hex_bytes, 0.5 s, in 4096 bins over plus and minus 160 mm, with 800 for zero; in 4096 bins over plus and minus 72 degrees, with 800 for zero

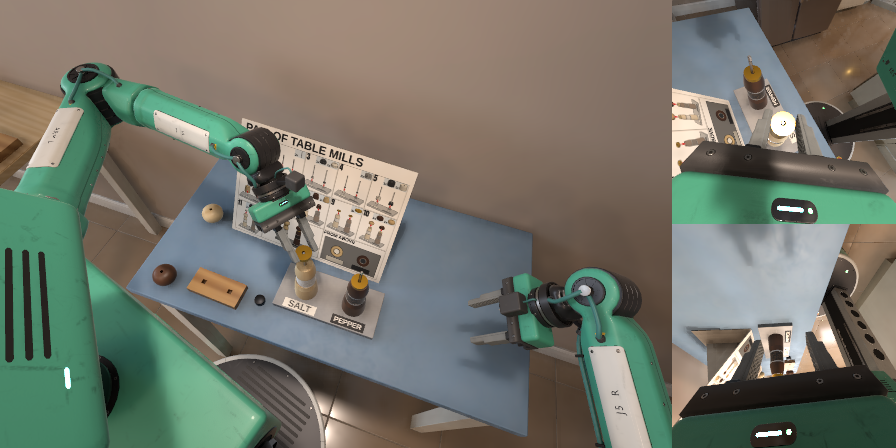R 291 624 193, -50 86 7, -15 0 -99, 60. L -39 594 319, 41 71 -57, -80 0 -60, 33. Base. Camera 806, 4 84 54, 100 -4 0

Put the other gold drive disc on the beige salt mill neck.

8008008008008008007506F5800907800800800D5E800800800
